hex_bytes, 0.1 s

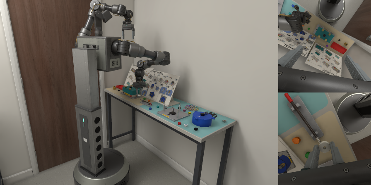R 9 557 1687, 0 100 0, -93 0 -35, 28. L -105 34 1850, 0 100 0, -82 0 58, 110. Base. Camera 639, 0 30 95, 100 -1 0

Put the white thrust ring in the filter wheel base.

90B7927E58057F182DD48800800800800800800000800800800
